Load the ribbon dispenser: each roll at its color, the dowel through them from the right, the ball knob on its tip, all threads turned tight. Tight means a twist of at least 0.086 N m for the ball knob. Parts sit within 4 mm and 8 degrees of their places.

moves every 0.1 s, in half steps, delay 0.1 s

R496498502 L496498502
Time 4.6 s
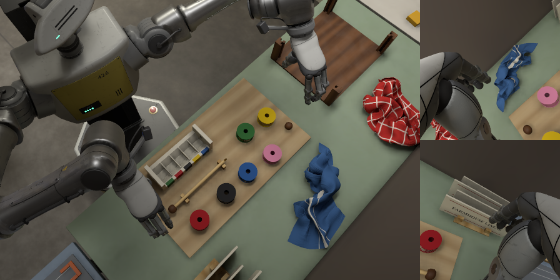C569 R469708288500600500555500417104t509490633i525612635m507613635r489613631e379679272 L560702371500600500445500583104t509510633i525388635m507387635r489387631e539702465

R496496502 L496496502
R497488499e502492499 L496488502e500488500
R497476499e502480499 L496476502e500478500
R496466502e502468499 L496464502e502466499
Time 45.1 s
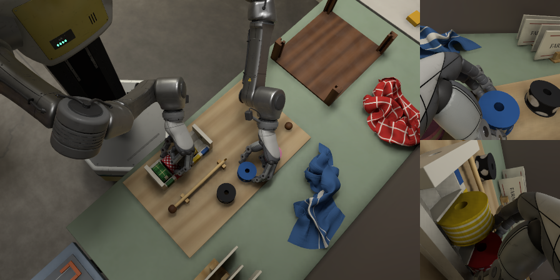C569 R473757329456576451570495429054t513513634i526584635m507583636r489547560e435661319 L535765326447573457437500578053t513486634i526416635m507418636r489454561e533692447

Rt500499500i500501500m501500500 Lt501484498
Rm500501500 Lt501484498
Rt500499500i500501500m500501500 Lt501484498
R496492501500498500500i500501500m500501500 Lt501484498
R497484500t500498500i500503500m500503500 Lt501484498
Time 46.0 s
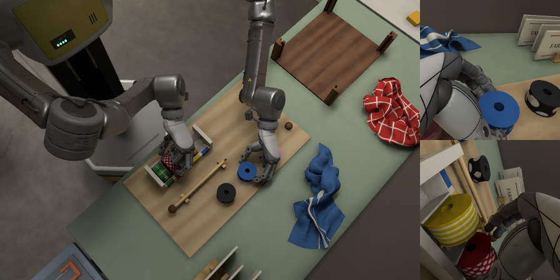C569 R474752329458578454570495429069t511507634i526592636m507592636r489546563e433656317 L535765326447573457437499578053t513486634i526416635m507418636r489454561e533692447

R518468482530496477500r500499505 Lt501484498
R523472478532494475500t500501500 Lt501484498
R527480477533494477500 Lt501484498
R529486475532494475500r500500501 L496496501t501484498
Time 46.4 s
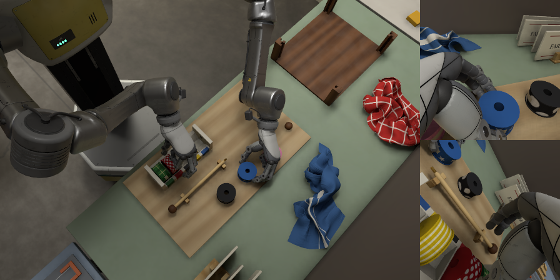C569 R479746326473591470572499431077t511504634i525598636m507597635r489543570e421650305 L535765326447573457437500578053t513486634i526416635m507418636r489454561e533692447

R532490473532494475500 L496488501t501484498
R535494470532494475500e440526454 L494476502503500497500t501484498
R538498470533494474500e445532460 L490460503508498491500t501484498
R539504469533494474500e449538465 L483450504514498483500t501484498
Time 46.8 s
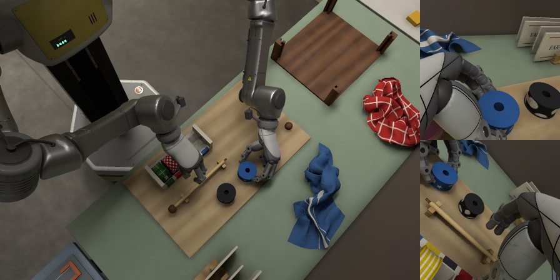C569 R487744322490599491576502434077t511504634i525598636m507597635r489543571e408653295 L535763326448574457437500578053t513486634i526416635m507418636r489454561e534690448

R539506469533494474500 L474450507520498477500t501484498
R538510467532494475500 L465454509525498474500t501484498e505422475
R539512466533494474500 L459458511526498469500t501484498e501422467
R539516469533494474500 L456460514526498469500t501484498
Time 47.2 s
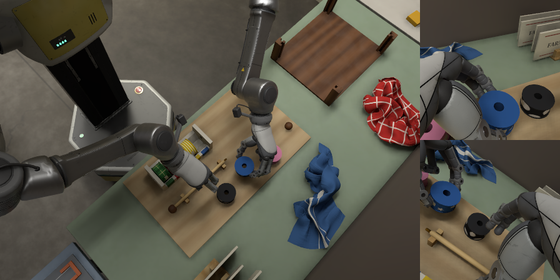C569 R497745316506599514579504439077t511504634i525598636m507597635r489543571e397661288 L531754328461586467435500576053t513486634i526416635m507418636r489454561e535678447

R538518470532494473500 L452466515526498469500t501484498
R536520472530496474500 L449468517526498469500t501484498
R532522473532496475500 L446472520528498471500t501484498
R530524477533494474500 L443476520529498470500t501484498
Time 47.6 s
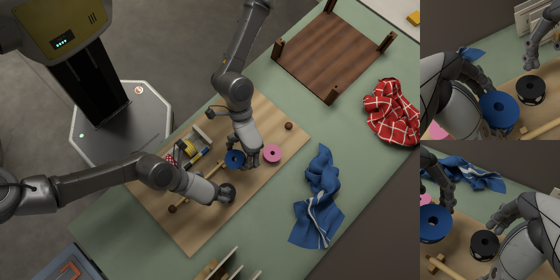C569 R506748311522590537582503443077t511504634i525598636m507597635r489543571e391673285 L522747332482597483433501575053t513486634i526416635m507418636r489454561e535665441

R527524479533494474500 L442480518528498468500t501484498e475448424
R523526480532496475500 L440482520526500469500t501484498
R517522486526498478500 L442484521529498470500t501484498
R511518491521498482500 L443488523529498470500t501484498
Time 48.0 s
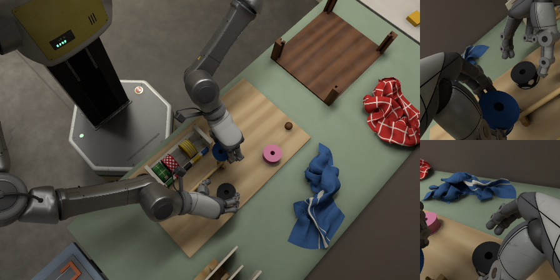C569 R513752307534574558585502448077t511504634i525598636m507597635r489543571e390684286 L512743336504600501432502574053t513486634i526416635m507418636r489454561e530655428

R506510498514498488500 L443492520528498468500t501484498
R503504500 L446496520528498468500t501484498e445478405
L449498517528496471500t501484498e441484406
L451502516528496471500t501484498e433490407
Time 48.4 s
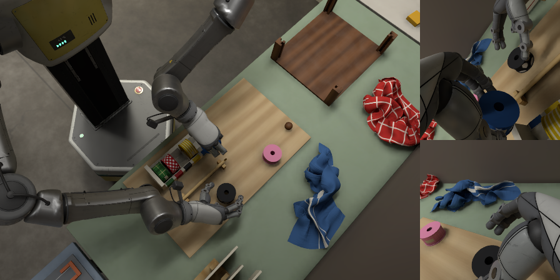C569 R515755305539565566586500449077t511504634i525598636m507597635r489543571e392688287 L502741341526594521432503573053t513486634i526416635m507418636r489454561e521649410

L455506515528498468500t501484498e432502411
L459508514528498468500t501484498e431512417
L467510510525496471500t501484498e433516425
R498498504 L474512509523498475500t501484498e429508432
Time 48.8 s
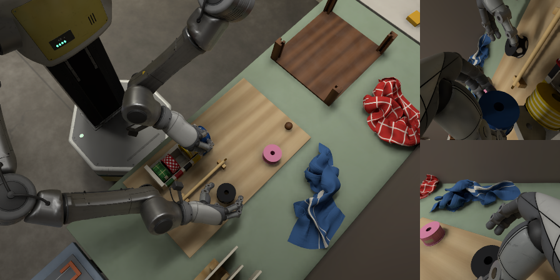C569 R515755305539565566586500449077t511504634i525598636m507597635r489543571e392688287 L494741345545581538431505572053t513486634i526416635m507418636r489454561e508648392

L482510507517498483500t501484498e443498452
L491504505509498489500e458492470
Le481496487
hold
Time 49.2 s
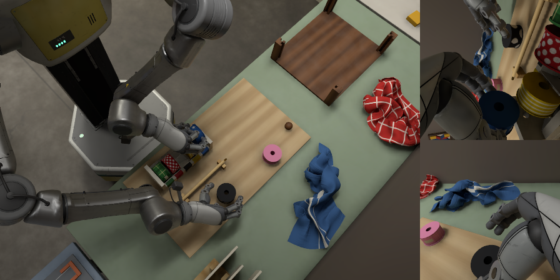C569 R514755305539565566586500449077t511504634i525598636m507597635r489543571e392688287 L490743347555568548430506571053t513486634i526416635m507418636r489454561e496647382

hold
hold
hold
hold
R500498506
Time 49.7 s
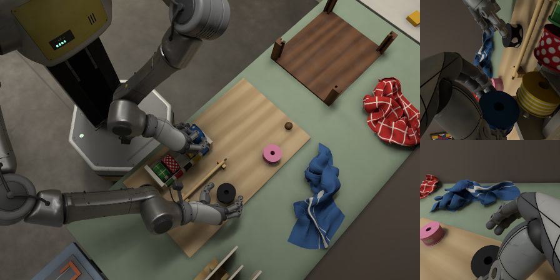C569 R515755305539565566586500449077t511504634i525598636m507597635r489543571e392688287 L490743347555568549430505571053t513486634i526416635m507418636r489454561e495647381

R501498507 L501500504
hold
hold
R498498504
hold
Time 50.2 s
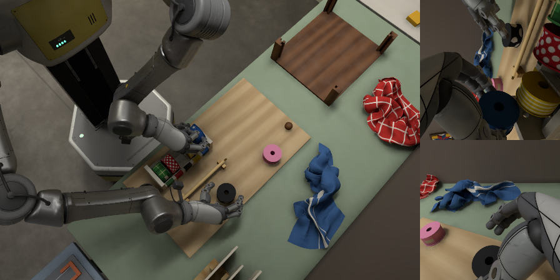C569 R515755306539565566586500449077t511504634i525598636m507597635r489543571e392688287 L491743347555568549430505571053t513486634i526416635m507418636r489454561e495647381

R498504504t500502500i500498500m499497500 L500502503502500499500
R498516504t501504500i500496500m499495500 L501510504
R498532504m500495500 L503524503502498499500
R500544506t501504500i500496500m500495500 L501536502502498499500
R500542506t501504500i500496500m500495500 L501538502
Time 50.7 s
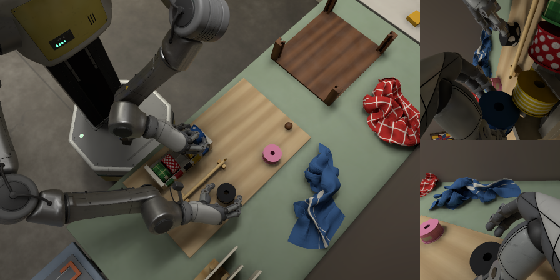C569 R515758306539565566586500449070t511507634i525594636m507593635r489543571e392691288 L491745347555567550430505571053t513486634i526416635m507418636r489454561e495650380

R500524503502500499500t501504500i500496500m500495500 L500532503
R498510504t501504500i500496500m500495500 L498526504
Rt501504500i500496500m500495500 L498526504
Rt501504500i500495500m500495500 L500524503
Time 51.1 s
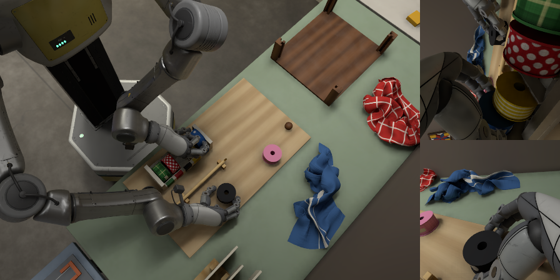C569 R515765306539564566586500449061t512512634i525590636m507587635r489543571e393695289 L491753347555567550429505571053t513486634i526416635m507418636r489454561e494656379

Rt501504500i500495500m500495500 L500518503e496512495
Rt500499500i500495500m500501500 L500510503
Rt500502500i500499500m500499500
Rt501509499i500498499m500497499r500500499
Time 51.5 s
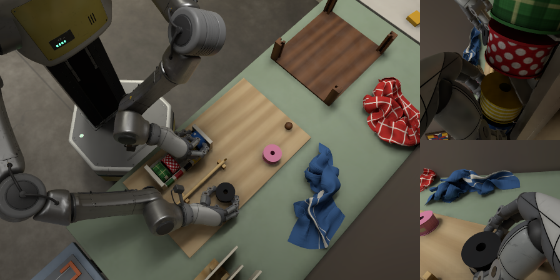C569 R515765306539564566586500449056t512513634i525585636m507584636r489543571e393695289 L491757347555567550429505571053t513486634i526416635m507418636r489454561e493659378

Rt501515498i500495499m500493498r500500497
Rt501516498i499493499m500493498
Rt501515498i499492499m500492498r500500497
Rt501515499r500500497
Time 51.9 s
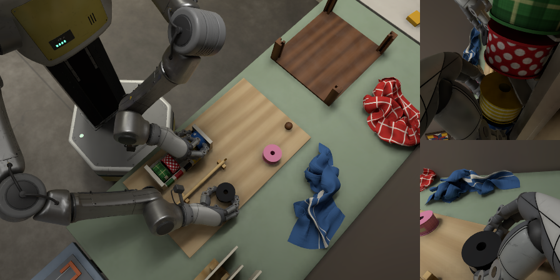C569 R515765306539564566586500449054t513515634i526585635m507584635r489544569e393695289 L491757347555567550430505571053t513486634i526416635m507418636r489454561e493659378

Rt501515499r500500497
Rt501515499r500500497
Rt501515498r500501497
Rt501515498r500501497
Rt501515498r500501497
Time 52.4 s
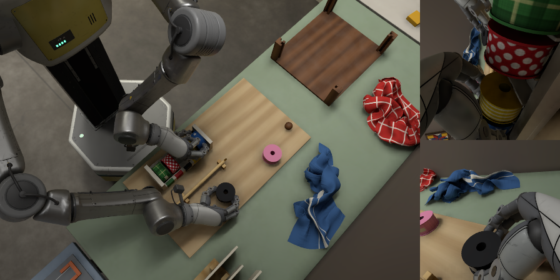C569 R515765306539564566586500449053t513515634i525585635m507584635r489544564e393695289 L491757347555567550430505571053t513486634i526416635m507418636r489454561e493659378

Rt501515498
Rt501515498r500501498 Lt501491499i500504500m500504499
Rt501515498 Lt500499500i500501500m500501500
Rt501515498r500502499 Lt500501500i500499500m500499500
Rt501515498
R498492504498500501500t501515498 L500496503t500501500i500499500m500499500
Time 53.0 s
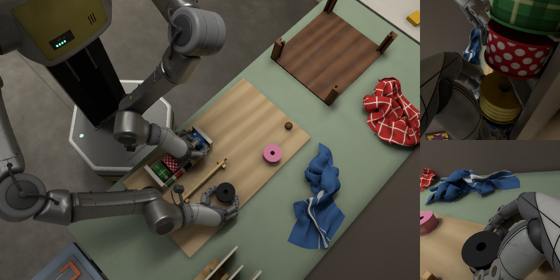C569 R515765306539564566586500449053t513515634i525585635m507584635r489546560e393695289 L491757347555567550430505571056t512488634i526415635m507417636r489454561e493659378

R498482504t501515498 L500488503t500501500i500499500m500499500
R498472507495502504500t501515498 L501476504498500501500t499504500i500496500m500496500
R496466511488504510500t501515498 L505460509494500505500t499506500i500492500m500490500r500502505
R492466515479504515500t501515498 L511450516489500512500t499508500i500490500m500488500r500501506
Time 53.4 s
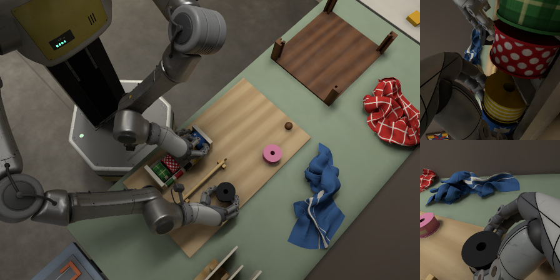C569 R515762306539565565586500449053t513515634i525585635m507584635r489547560e392693289 L491755347555567550430505571059t512489634i526413635m507415636r489454561e494657378

R489470518473504521500t500515498e505458493 L522450526481500521500t499505500i500492500r500501506
R490474522470504523500t500515498e519450497 L531454536475500526500t500502500m500495499r500501506
R488476523467506523500t500515498e524446500 L541454544474500528500
R485476523467506523500t500515499e527446503 L546456550474500531500r500501503
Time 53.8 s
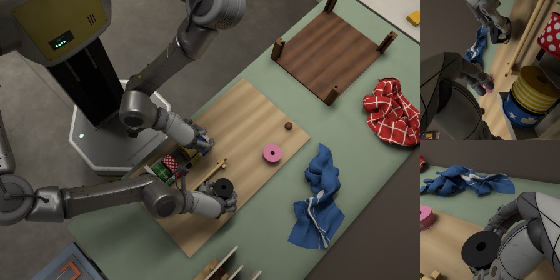C569 R512756308531581551584502445053t513515634i525585635m507584635r489547560e392687287 L495746351545580540429505571077t511496634i526403635m507403636r489456568e506646391

R481478524468506525500t500515499 L548456556474502531500
R481480527470504526500t500515498 L551458559472502529500r500500501e576472659
R481480530468504525500t500515498 L553460562474500528500
R479480528467506526500t500515498 L553462562475500529500
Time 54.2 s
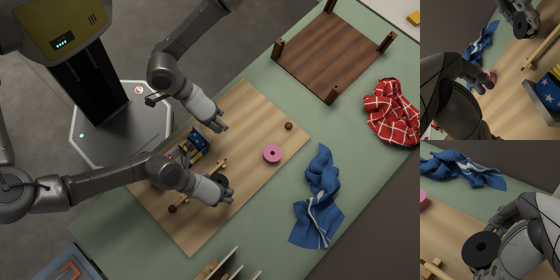C569 R508753311518594529581503441053t513515634i525585635m507584635r489547560e397675288 L504737361527594522429503571078t511496634i526403635m507402635r489457571e523638421

R478482530467506526500t500515498 L553466562474502531500
R476482531468506525500t500515498 L554468559472502529500
R475484532470504526500t500515498m500492499e561452540 L552474558472500529500e497512671
R474486531470504526500t500515498e566452549 L547478552472500529500
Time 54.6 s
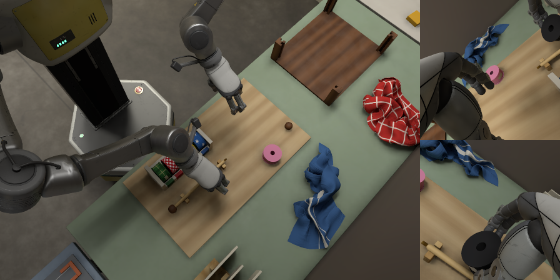C569 R504749316502600505577502436053t513515634i525585635m507584635r489547560e407665293 L515730373506600503430502571078t511496634i526403635m507402635r489456571e531639460

R475486529467506526500t500515498 L542484546474500531500
R474488531468506525500t500515498 L535490538475500529500
R474490531470506526500t500515498 L526496528478500524500
R472492529470506526500t500515498 L516498518483500517500
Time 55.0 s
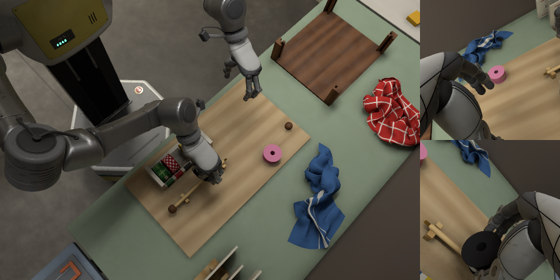C569 R498746322485597483574500433053t513515634i525585635m507584635r489547560e419656303 L523727382484597484430500571078t511496634i526403635m507402635r489456571e526642489

R474492528467506526500t500515498 L505498509489500509500
R471492530468506525500t500515498 L501498504495500504500
R469492534471506525500t500515498e554490569
R460494539476506521500t500515498
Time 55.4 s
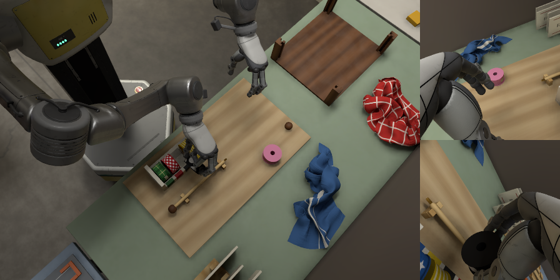C569 R492744327467587462571496430053t513515634i525585635m507584635r489547560e430653315 L525727385476594476430500572078t511496634i526403635m507402635r489456571e524644496

R450494546483504514500t500515498
R448496544491502508500t500515498 L496498498
R461500531t500515498
R477502517t500515498
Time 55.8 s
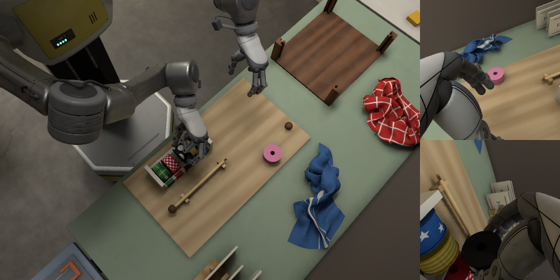C569 R483742335458577452570494429053t513515634i525585635m507584635r489547560e436651323 L525727385476594476430500572078t511496634i526403635m507402635r489456571e524644496

Rt500515498
R497500503t500515498
Rt500515498
Rt500515498
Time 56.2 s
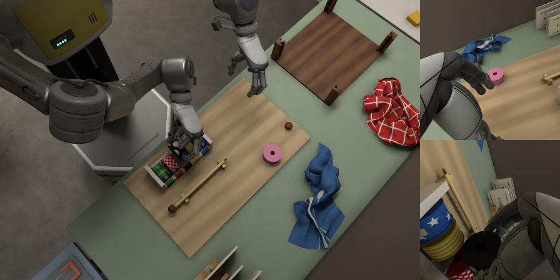C569 R480742337457577452570494429053t513515634i525585635m507584635r489547560e437651324 L525727384476594476430500572078t511496634i526403635m507402635r489456571e524644496

Rt500515498
Rt500515498
R495498497t500515498 L494498500
Rt500515498i500493500 L493498498
R496500498t500515498
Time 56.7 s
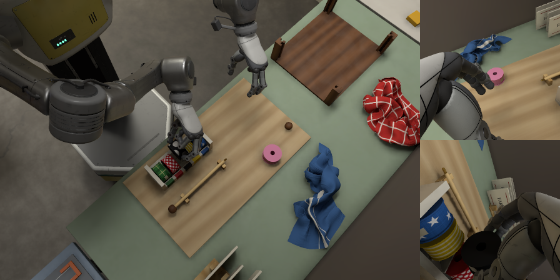C569 R480742336457577452570495429053t513515634i525585635m507584635r489547560e437651324 L525727384476594476430500572078t511496634i526403635m507402635r489456571e524644496

Rt500515498
Rt500515498m499492498
Rt500515498
R497506500498500501500t500515498
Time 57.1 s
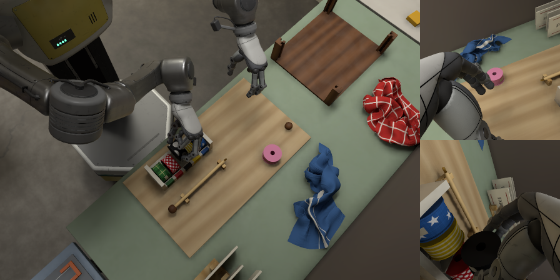C569 R480743336457577452570495429053t513515634i526585636m507584635r489547560e436651323 L525727384476594476430500572078t511496634i526403635m507402635r489456571e524644496

R496518498t500515498
R496530498498502501500t500515498
R496538498t500515498
R497536500t500515498
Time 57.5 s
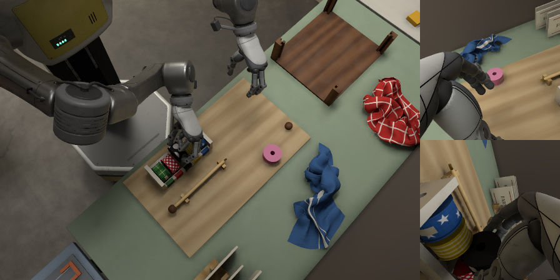C569 R480747336456576452569495428053t513515634i526585636m507583635r489547560e437655324 L525727384476594476430500572078t511496634i526403635m507402635r489456571e524644496

R497530500t500516498e508520509
R497526500t500516498
R497526500t500515498
R497520500t500515498
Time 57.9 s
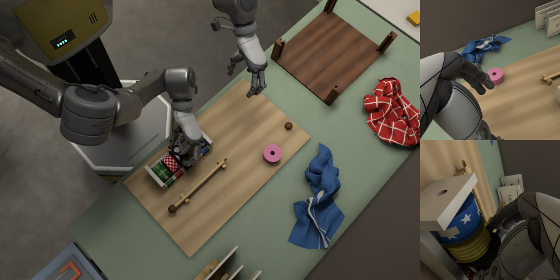C569 R480754336456576452569495428053t513515634i526585636m507583635r489547560e439659325 L525727384476594476430500572078t511496634i526403635m507402635r489456571e524644496

R497514500t500515498
Rt500516498i499493499 L497498500
Rt500516498
Rt500515498
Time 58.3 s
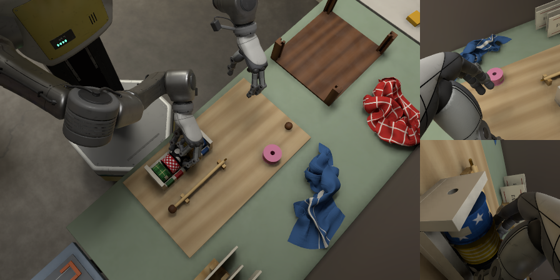C569 R480757336456576452569495428053t513515634i526585636m507583635r489547560e439662326 L525727384476594476430500572078t511496634i526403635m507402635r489456571e524644496

Rt500515498
Rt500515498
Rt500516498 Lt500501500i499498500m499504500
Rt500516498 Lt499505501i496494501m498519493
Rt500516498 Lt498510500i493489500m498544473
Rt500516498 Lt498512499i493489499m500544454
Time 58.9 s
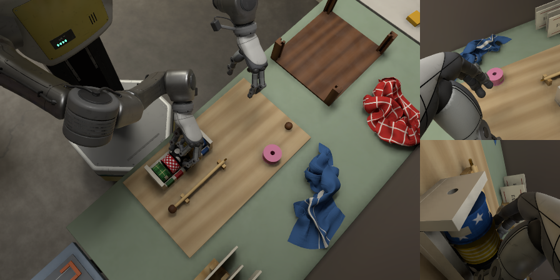C569 R480757336456576452569495428053t513515634i526585636m506583635r489547560e439662326 L525727384476594476430500572077t510499635i523398636m505415631r489456571e524644496

Rt500516498 Lt499509498i495492498m504528459
Rt500516498 Li497497499m502507476
Rt500516498 Lm500503491
Rt500515498 Lm500501494
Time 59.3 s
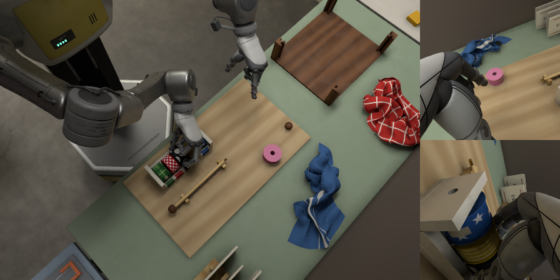C569 R480757336456576452569495428053t513515634i526585636m506583635r489547560e439662326 L525727384476594476430500572073t509510633i517389635m507452585r489456571e524644496

Rt500513498i499494499m500494498 Lt501496501i500501500
Rt500506500i500497500m500497500 L495498497500506500500t501492501i500505501
Rt500500501i500501500m500501500 L493498492502514499500t502490501i500508501
Rt500499500 L488498486503524497500t502489500i500510500
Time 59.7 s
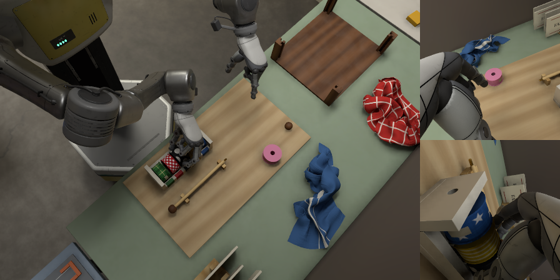C569 R480757336456576452569495428054t513514634i526585636m507584635r489547560e439662326 L525727384475594477432500574066t510504634i517392635m507453580r489456571e524644496

Ri500501500m500501500 L483498480505532496500t502490500i500510500
R497494500t500499499i500501500m500501500 L478500471506536495500t502489500i500510500e512470450
R496486501t500498500i500502500m500502500 L476500466506538495500t502489500i500510500e513468439
R490472495503500497500t499495500i500506500m500507500r500499502 L473500462505538493500t501495500i500511500e513476436
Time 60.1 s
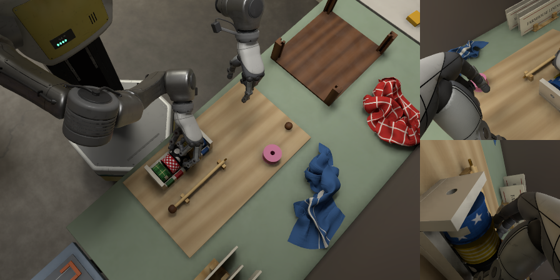C569 R480756336456576452569495428058t512512634i526587636m507585636r489547560e439662326 L521727379473596487451498587046t512491634i517405636m507453580r489456571e526640489

R484462487509500492500t499493500i500509500m500510500r500498506 L470502462505538493500t501496500i500505500e512482434
R469464474517500486500t499493500i500509500m500510500r500497507 L465502459506538495500t501497500i500504500e511484427
R454472458523500478500t499496500r500498507 L464502455506540495500e510484423
R436478441528498474500r500499505 L461502452506540495500e506482418
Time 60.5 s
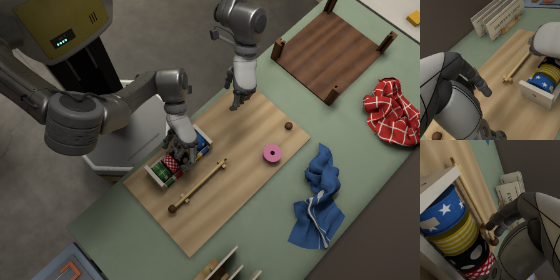C569 R476750333462583458569495428075t511505634i526596636m507596636r489544566e434655319 L516728371475597498478496597036t513485634i517413635m507453580r489456571e528636476

R425480430528498474500 L461502452506538495500t500501500i500502500e500474408
R416478424528500474500r500500502 L460502453508538493500t500496500i500507500m500500498r500500499
R412478422529500475500 L462504456506540492500t500501500i499500500m500499500r500501500
R412478422527500477500e314494415 L462504456506540495500t500499500i500501500m500500501r500501500
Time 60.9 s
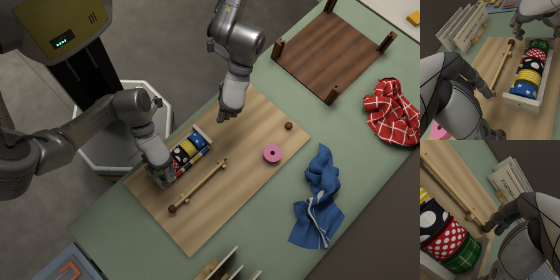C569 R461746318480595476569496428077t511504634i526597636m507597635r489544571e408650296 L509729361480597509506492599032t513483634i517418636m507453579r489456571e528630458

R412478422525500476500e308494438 L464502457506538495500i500497500m500500501r500500501
R412478422525500476500e297496460 L465502462506538495500
R413478420525500476500e292498481 L466502463505540496500
R413480420526500475500e297500506 L470502468505540496500
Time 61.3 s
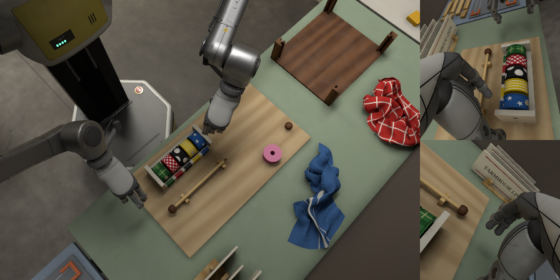C569 R444742302497600495569498428077t511504634i526597636m507597635r489544571e367648282 L502730353488597519534487593033t513484634i516416636m507453580r489457572e528634444

R414480421528500474500 L475502471506538495500
R419482424528500474500 L479502476506536495500
R426482429528500474500 L482502482505532496500
R441486443528500474500 L489502491503524497500
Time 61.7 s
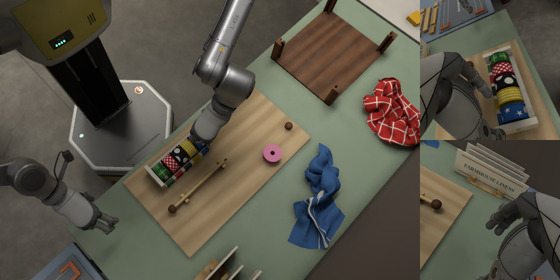C569 R427738287516598514570499428077t511504634i526597636m507597635r489544571e326648287 L497731347497597525558481580033t513483634i516415636m507453580r489457572e528640432

R454490458525500476500 L497500497502514499500
R471492475517500483500
R488494489509500492500
R497496500503500497500
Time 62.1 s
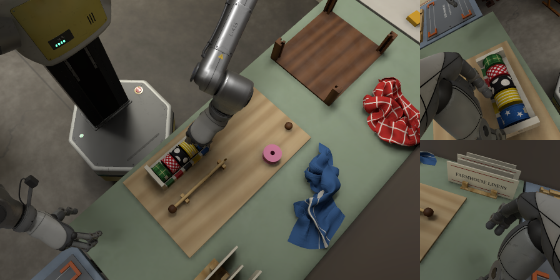C569 R419736279530591529570500428077t511504634i526597636m507597635r489544571e309649294 L496731345500596526564480574033t513483634i516415636m507453580r489457572e528643428

hold
hold
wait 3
R504498505 L501500504
R505498506 L502500506
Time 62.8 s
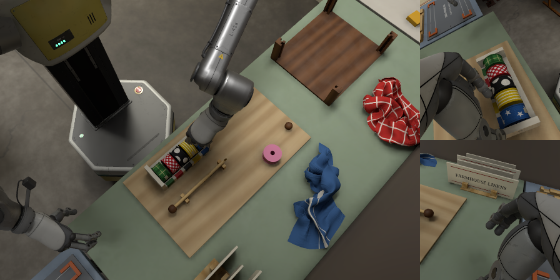C569 R419736279530591529570500428077t511504634i526597636m507597635r489544571e309649295 L496731345500596526564480574033t513483634i516415636m507453580r489457572e528642428

hold
L501498504
hold
hold
B503500500
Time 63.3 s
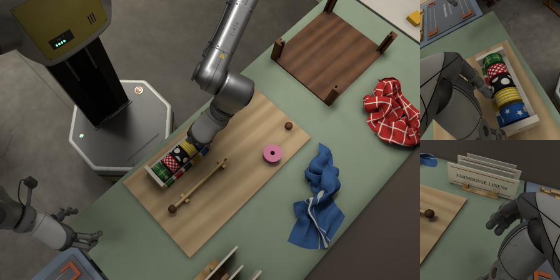C569 R419736279530591529570500428077t511504634i526597636m507597635r489544571e309649294 L496731346500597526564480574033t513483634i516415636m507453580r489457572e528643429

B511500500
B523500500
B530500500
B529500500
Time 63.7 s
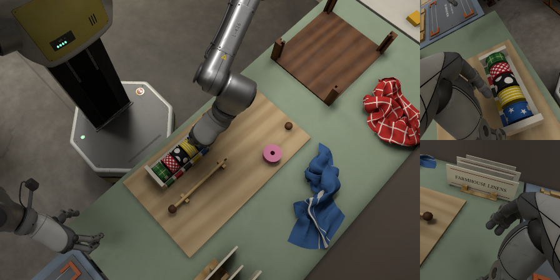C569 R422736277530591529570500428077t511504634i526597636m507597635r489544571e313649291 L499731343500597526564480574033t513483634i516415636m507453580r489457572e531643425

B519500500
hold
hold
hold
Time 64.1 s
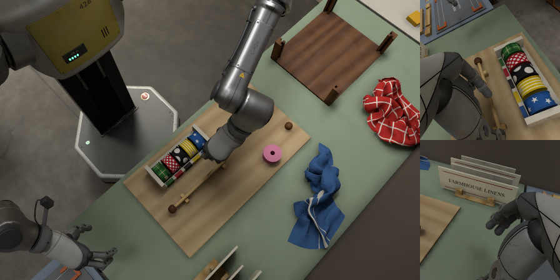C569 R430737269530591530570501428077t511504634i526597636m507597635r489544571e318649285 L507732335499596527564480574033t513483634i516415636m507453580r489457572e537642420

hold
hold
hold
hold
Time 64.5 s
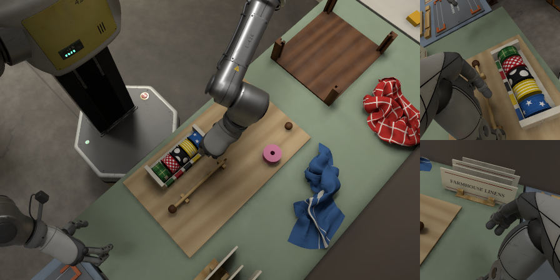C569 R428736270530591529570500428077t511504634i526597636m507597635r489544571e318649285 L505731337500597526564480574033t513483634i516415636m507453580r489457572e537643420

hold
hold
hold
L499496498500506500500
